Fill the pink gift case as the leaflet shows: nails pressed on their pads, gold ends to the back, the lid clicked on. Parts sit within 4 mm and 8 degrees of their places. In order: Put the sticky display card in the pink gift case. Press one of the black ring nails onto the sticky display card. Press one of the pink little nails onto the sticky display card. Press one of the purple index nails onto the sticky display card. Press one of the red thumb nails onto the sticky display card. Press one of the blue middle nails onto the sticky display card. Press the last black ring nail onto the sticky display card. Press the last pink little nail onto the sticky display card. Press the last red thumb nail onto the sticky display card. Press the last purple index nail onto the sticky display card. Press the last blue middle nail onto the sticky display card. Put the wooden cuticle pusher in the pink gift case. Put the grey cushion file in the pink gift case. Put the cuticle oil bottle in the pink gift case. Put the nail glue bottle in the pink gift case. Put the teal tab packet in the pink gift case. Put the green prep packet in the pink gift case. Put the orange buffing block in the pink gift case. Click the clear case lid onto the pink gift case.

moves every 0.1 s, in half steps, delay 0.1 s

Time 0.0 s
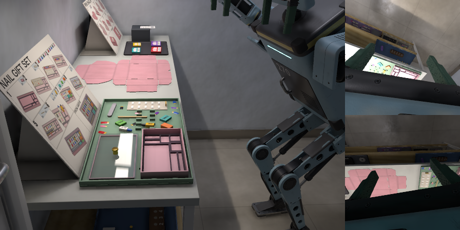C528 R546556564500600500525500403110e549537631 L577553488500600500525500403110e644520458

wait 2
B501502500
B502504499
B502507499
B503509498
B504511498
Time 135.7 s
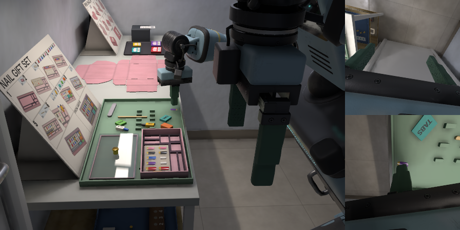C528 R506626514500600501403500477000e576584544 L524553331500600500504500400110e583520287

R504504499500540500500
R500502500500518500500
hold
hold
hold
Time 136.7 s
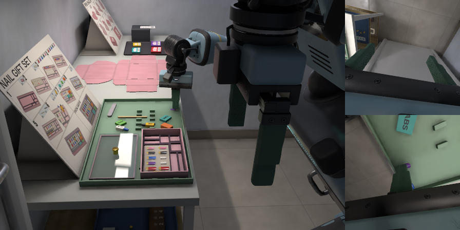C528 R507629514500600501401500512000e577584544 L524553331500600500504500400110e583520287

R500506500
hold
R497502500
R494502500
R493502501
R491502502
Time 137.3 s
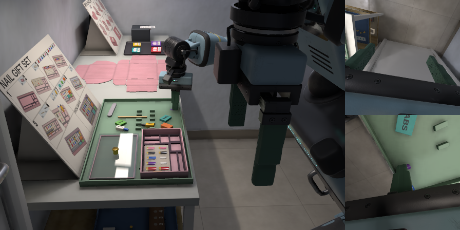C528 R507630514500600501401500512000e577585544 L524553331500600500504500400110e583520287

R490502501
R490502501
R488502502
R488502502
R490502501
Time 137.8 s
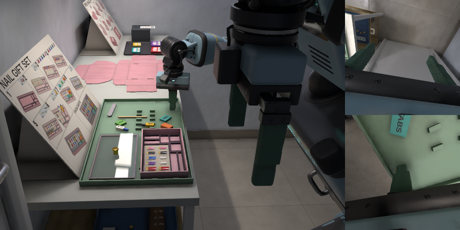C528 R504630514500600500401500512000e574584543 L524553331500600500504500400110e583520287

R491502502
R491502502
R490502501
R490502501
R493502501
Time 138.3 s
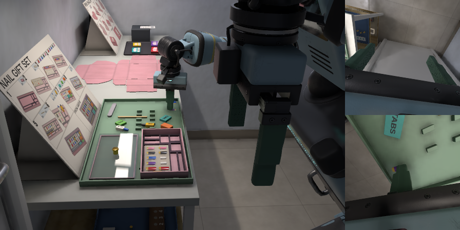C528 R502630514500600500401500512000e573584543 L524553331500600500504500400110e583520287

R496502501
hold
hold
R498500501
R500498500
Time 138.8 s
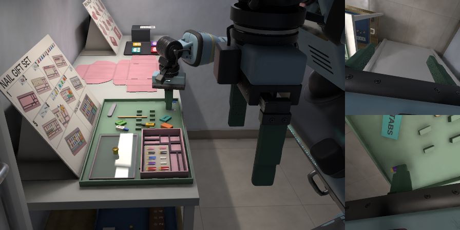C528 R501630514500600500401500512000e572584543 L524553331500600500504500400110e583520287

R503496500
R507494499
R516494497
R522496495
R520500496
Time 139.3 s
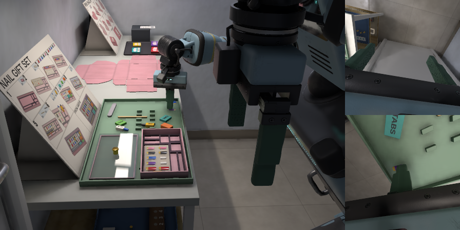C528 R503629514500600501401499512000e573584543 L524553331500600500504500400110e583520287

R516504497
R509506498
R503506500
R500504500
R500504500
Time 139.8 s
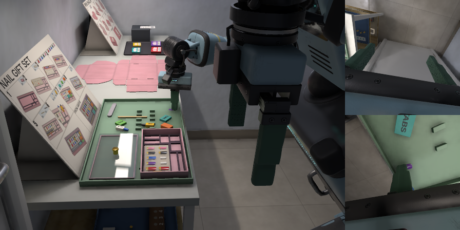C528 R506630513500600501401500512000e576585544 L524553331500600500504500400110e583520287

R497502500
hold
R494502500
R492502499
R490502501
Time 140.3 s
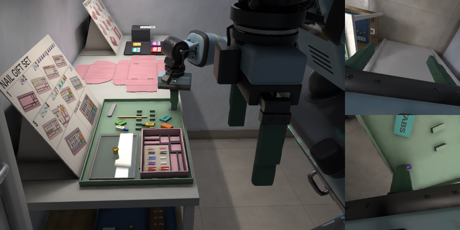C528 R506630513500600501401500512000e576585544 L524553331500600500504500400110e583520287

R490502501
R490502501
R490502501
R488502502
R488502502
